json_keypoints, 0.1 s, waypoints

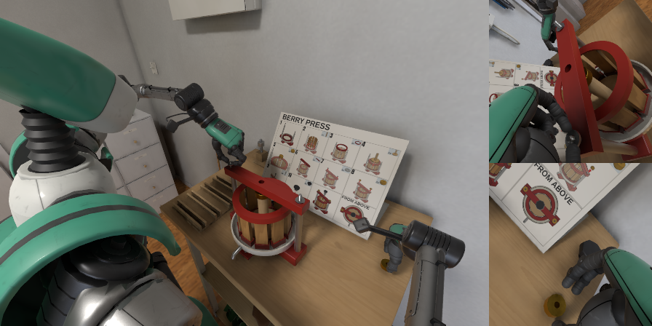R 583 -406 46, 0 0 -100, 94 35 0, 39, tips 15 20 124, 24 74 125, 6 74 125, -10 40 66, -21 39 60. L 429 9 221, 12 7 -99, -34 94 2, 7, tips 17 -31 107, 18 -62 108, 6 -45 63, -11 -43 56, -22 -42 51. Base. Camera 129 -460 580, 50 68 -54, 76 -64 -10
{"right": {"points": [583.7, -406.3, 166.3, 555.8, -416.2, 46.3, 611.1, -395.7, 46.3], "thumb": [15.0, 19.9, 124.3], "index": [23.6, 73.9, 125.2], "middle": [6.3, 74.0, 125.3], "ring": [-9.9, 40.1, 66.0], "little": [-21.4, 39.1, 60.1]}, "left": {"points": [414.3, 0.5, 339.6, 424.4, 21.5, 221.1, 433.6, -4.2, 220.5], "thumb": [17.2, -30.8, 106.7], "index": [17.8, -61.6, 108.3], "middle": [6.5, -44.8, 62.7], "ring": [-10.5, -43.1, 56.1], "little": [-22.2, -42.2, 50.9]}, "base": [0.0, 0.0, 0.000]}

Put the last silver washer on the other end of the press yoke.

{"right": {"points": [583.7, -406.3, 167.0, 555.7, -416.2, 47.1, 611.1, -395.6, 47.0], "thumb": [15.0, 20.2, 124.8], "index": [23.6, 73.5, 125.7], "middle": [6.3, 74.8, 125.2], "ring": [-9.7, 40.1, 66.3], "little": [-20.7, 38.9, 59.9]}, "left": {"points": [413.8, 0.7, 336.4, 425.9, 18.1, 217.9, 432.7, -0.8, 217.5], "thumb": [16.7, -36.6, 102.9], "index": [19.0, -54.6, 104.8], "middle": [6.5, -44.8, 62.6], "ring": [-9.8, -42.6, 56.0], "little": [-21.9, -42.2, 50.8]}, "base": [0.2, 0.2, 0.000]}
